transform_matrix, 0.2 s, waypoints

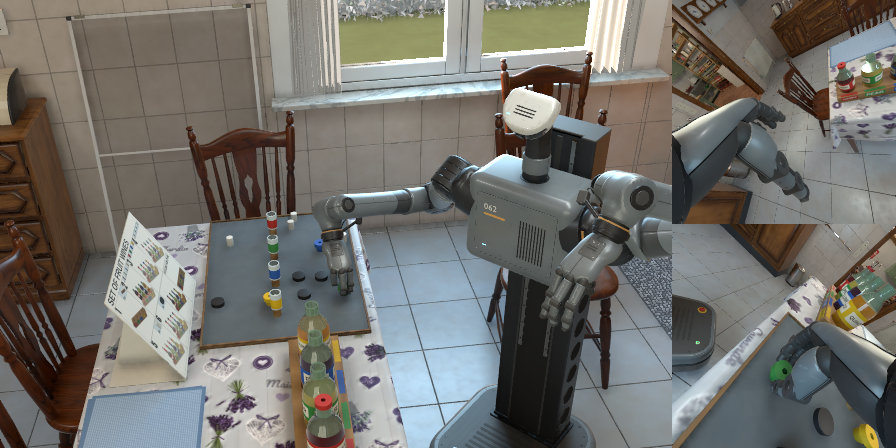R 263 -443 37, 0 0 -100, 60 80 0, 26, tips 16 24 124, 25 66 125, 6 67 125, -13 40 62. L 461 298 459, 1 -1 -100, -99 17 -1, 96, tips 17 13 122, 29 -106 123, 6 -107 125, -18 -107 121. Base. Camera 1533 725 1321, -62 -58 -53, -66 75 -4
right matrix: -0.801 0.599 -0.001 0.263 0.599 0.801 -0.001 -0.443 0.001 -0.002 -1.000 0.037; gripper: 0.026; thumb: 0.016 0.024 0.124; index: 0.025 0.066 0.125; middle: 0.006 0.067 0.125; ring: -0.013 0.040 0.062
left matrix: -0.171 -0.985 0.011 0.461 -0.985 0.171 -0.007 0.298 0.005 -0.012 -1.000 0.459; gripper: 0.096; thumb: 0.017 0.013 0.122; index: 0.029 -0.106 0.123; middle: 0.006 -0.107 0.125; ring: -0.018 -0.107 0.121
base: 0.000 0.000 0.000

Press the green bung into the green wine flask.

right matrix: -0.793 0.610 -0.001 0.276 0.610 0.793 -0.001 -0.443 0.000 -0.002 -1.000 0.046; gripper: 0.012; thumb: 0.020 0.049 0.115; index: 0.024 0.052 0.121; middle: 0.006 0.052 0.119; ring: -0.013 0.040 0.059
left matrix: -0.172 -0.985 0.011 0.461 -0.985 0.171 -0.007 0.298 0.005 -0.012 -1.000 0.459
